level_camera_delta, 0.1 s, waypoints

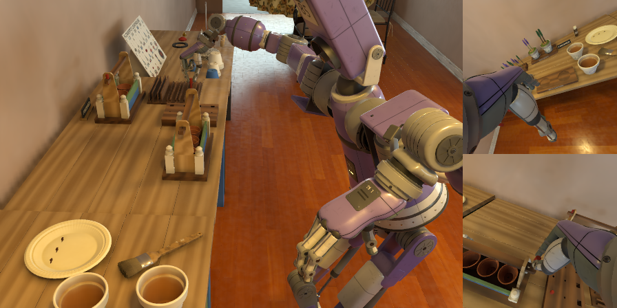R -146 614 1523, 1 95 -32, -100 3 6, 2, tips 15 33 124, 16 55 126, 6 45 62, -10 43 55. L 164 471 473, 0 100 0, 96 0 27, 96, tips 15 12 123, 21 -106 124, 4 -106 125, -13 -107 122. Base. Camera 1663, 1 53 85, 100 -1 0

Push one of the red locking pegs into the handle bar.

R502504494498497499498t501512496i503487494m500500500r500500500 L501499500500500500500 B500500500
